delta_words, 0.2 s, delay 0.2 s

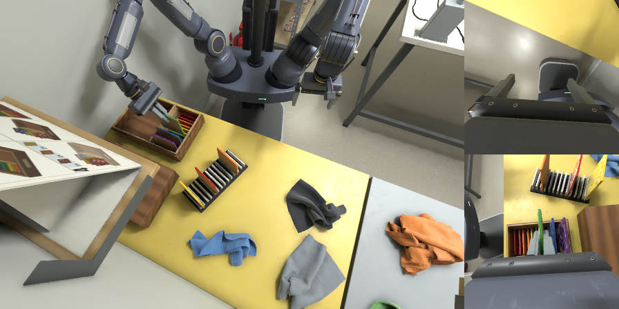R -262 647 446, 52 82 -25, -43 0 -90, 7. L 254 629 481, 0 100 0, -99 0 16, 110. Base. Camera 801, -4 91 42, 100 4 0

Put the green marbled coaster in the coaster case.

R down 9 ccw 1 close 2 L right 0 tipaway 0
